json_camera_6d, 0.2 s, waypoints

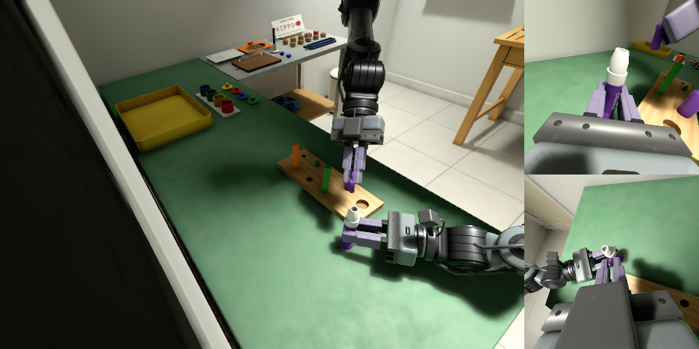R 185 7 539, -12 99 -3, -83 -8 55, 9. L 187 119 566, -92 -7 40, 35 -65 68, 25. Base. Camera 535, -8 -74 -67
{"right": {"position": [0.185, 0.007, 0.539], "rotation": [-0.547, -0.086, -0.833, -0.829, -0.081, 0.553], "gripper": 0.009}, "left": {"position": [0.187, 0.119, 0.566], "rotation": [-0.206, -0.758, -0.619, 0.345, -0.648, 0.679], "gripper": 0.025}, "base": [0.000, 0.000, 0.000]}

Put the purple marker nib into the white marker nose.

{"right": {"position": [0.184, 0.020, 0.522], "rotation": [-0.401, -0.077, -0.913, -0.906, -0.112, 0.408], "gripper": 0.000}, "left": {"position": [0.188, 0.120, 0.566], "rotation": [-0.210, -0.758, -0.617, 0.345, -0.648, 0.679], "gripper": 0.000}, "base": [0.000, 0.000, 0.000]}
